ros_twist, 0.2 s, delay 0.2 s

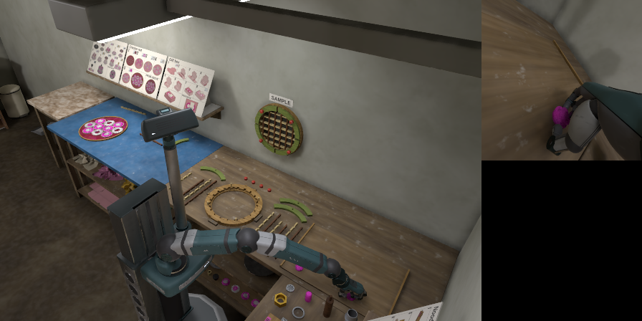R 729 399 7, 0 0 -100, 87 49 0, 21, tips 16 21 106, 17 72 107, 7 43 71. Base. Camera 896 -579 1393, -50 64 -59, 79 61 -1

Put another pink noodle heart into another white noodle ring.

twist: {linear: {x: -0.095, y: 0.023, z: 0.115}, angular: {x: 0.00, y: 0.00, z: 0.08}}
gripper: {position: 0.005}
thumb: {thumb_x: 0.000, thumb_y: 0.007, thumb_z: 0.000}
index: {index_x: -0.004, index_y: -0.006, index_z: 0.001}
middle: {middle_x: 0.000, middle_y: 0.000, middle_z: -0.013}
cmd_vel: {linear: {x: 0.000, y: 0.000}, angular: {z: 0.00}}
